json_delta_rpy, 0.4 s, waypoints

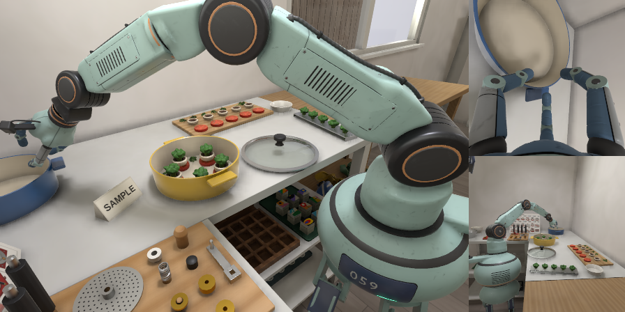R 311 -763 119, 31 -72 -62, -62 -65 44, 50, tips 0 -33 146, 29 17 147, -29 16 147. Base. Camera 481 -28 395, -71 -52 -48, -57 82 -4

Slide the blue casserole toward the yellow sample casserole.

{"arm": {"position": {"x": 60.3, "y": -53.5, "z": -13.8}, "rotation": {"roll": -2.6, "pitch": -4.4, "yaw": -1.6}, "grip": 0.36, "thumb": {"thumb_x": 0.0, "thumb_y": -1.0, "thumb_z": 0.2}, "index": {"index_x": 0.3, "index_y": -0.1, "index_z": -0.3}, "middle": {"middle_x": -0.7, "middle_y": 0.6, "middle_z": -0.1}}, "base": {"forward": -0.1, "left": 0.3, "turn_left": 0.0}}
